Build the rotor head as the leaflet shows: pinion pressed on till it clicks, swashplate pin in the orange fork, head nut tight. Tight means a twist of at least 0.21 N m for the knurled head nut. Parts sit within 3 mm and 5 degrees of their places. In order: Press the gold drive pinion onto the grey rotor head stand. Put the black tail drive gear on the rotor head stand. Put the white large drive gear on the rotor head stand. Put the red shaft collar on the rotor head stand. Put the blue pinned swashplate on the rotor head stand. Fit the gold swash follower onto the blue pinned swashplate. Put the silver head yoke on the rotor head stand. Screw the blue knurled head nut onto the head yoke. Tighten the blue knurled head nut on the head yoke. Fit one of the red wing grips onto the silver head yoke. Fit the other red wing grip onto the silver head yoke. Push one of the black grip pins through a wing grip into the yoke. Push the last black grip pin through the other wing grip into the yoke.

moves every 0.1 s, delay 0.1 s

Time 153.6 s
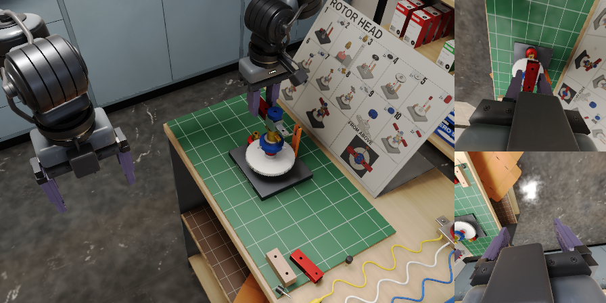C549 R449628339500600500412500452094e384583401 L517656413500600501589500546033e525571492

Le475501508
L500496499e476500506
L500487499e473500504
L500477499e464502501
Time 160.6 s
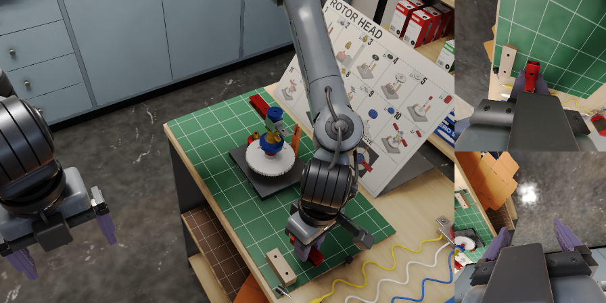C549 R446628314500600500412500453094e381583376 L536681348500600499580500560022e525583425

L499464539501505500500
L498463539500506501500
L498463539500506501500
L498464538501506500500e469496531
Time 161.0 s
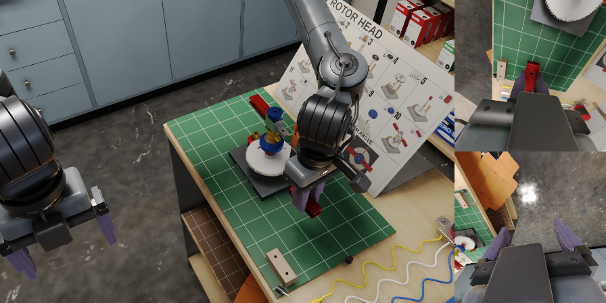C549 R446628314500600500412500453094e381583376 L535665365500600499585501553022e519581445

L498467537501505500500e462497523
L497480531501504500500e474496518
L498493523501503500500
L496499516
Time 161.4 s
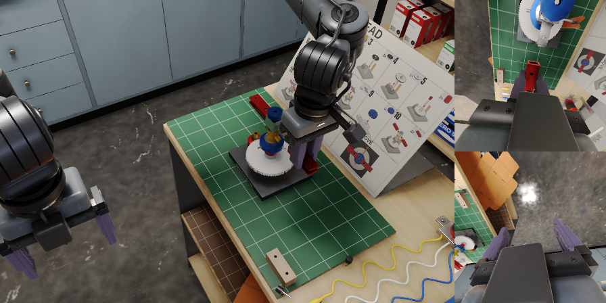C549 R446628314500600500412500453094e381583376 L534655379500600500588500547022e509579454

L494501513
L496501508
hold
hold
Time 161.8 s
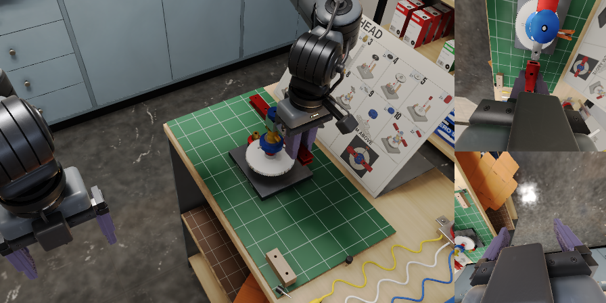C549 R446628314500600500412500453094e381583376 L533656382500600500588500547022e510578458

hold
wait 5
L498499502
L497499503
L498500504
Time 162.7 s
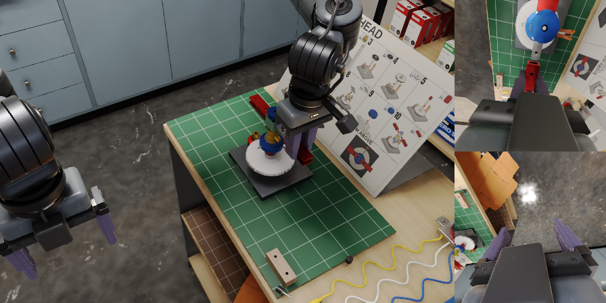C549 R446628314500600500412500453094e381583376 L532655383500600500588500547022e509577459

L498500504
L498500504
L498500504
hold
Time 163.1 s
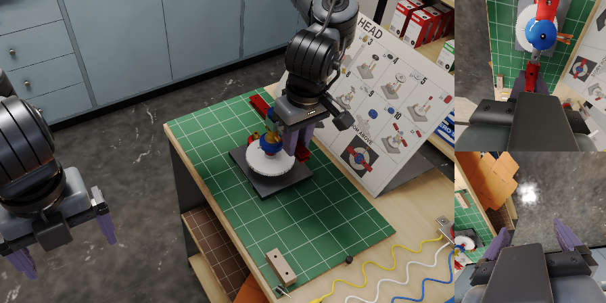C549 R446628314500600500412500453094e381583376 L532655384500600500588500547022e510576461

hold
L499501502
L499502501
hold
